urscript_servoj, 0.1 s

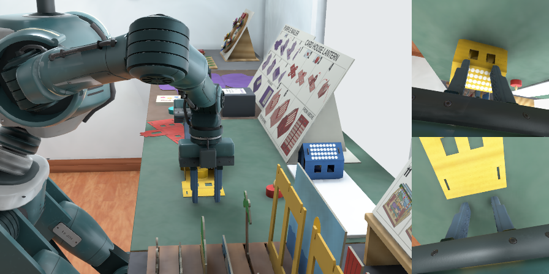R joints 112 42 -127 124 -88 65 -16, 364 -176 12, 0 -4 -100, 100 3 0, 35. L joints 72 43 -80 124 84 -57 -11, 358 7 58, 2 -61 -79, 100 3 0, 35. Torso joints 298. Base. Camera 295 -1165 462, 7 95 -31, 100 -7 0
servoj([1.9592, 0.7302, -2.2122, 2.1555, -1.5352, 1.1414, -0.2754]) # right
rq_move(173) # right
servoj([1.2505, 0.7471, -1.4032, 2.1594, 1.4622, -1.0032, -0.1842]) # left
rq_move(174) # left
set_torso([0.298])
set_base([0.000, 0.000, 0.0000])

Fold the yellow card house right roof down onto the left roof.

servoj([1.9424, 0.6999, -2.2046, 2.1446, -1.5395, 1.1335, -0.2530]) # right
servoj([1.2488, 0.7473, -1.4047, 2.1568, 1.4599, -1.0022, -0.1866]) # left
set_base([0.000, 0.000, -0.0005])
